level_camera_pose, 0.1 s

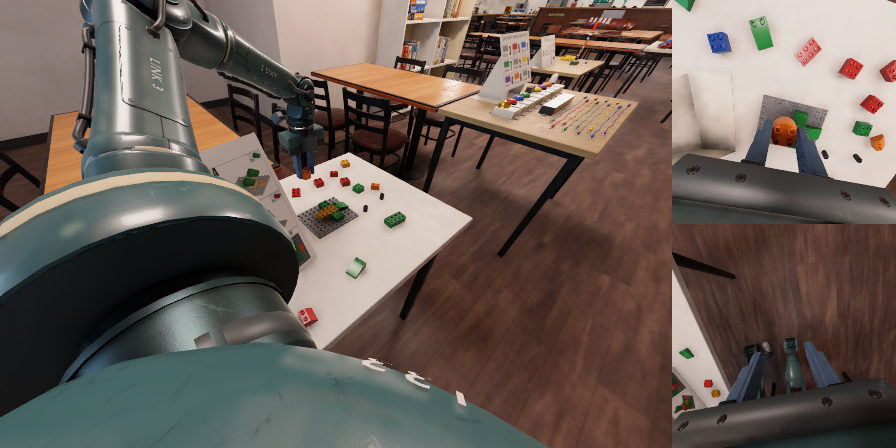R 413 164 76, 0 100 -1, 67 -1 -74, 54. L -89 353 591, -1 100 0, 76 1 65, 30. Base. Head 50 44. Camera 505, 0 69 72, 100 0 0
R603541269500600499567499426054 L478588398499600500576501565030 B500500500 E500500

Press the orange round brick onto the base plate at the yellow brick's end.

L480601389500600500577500564000
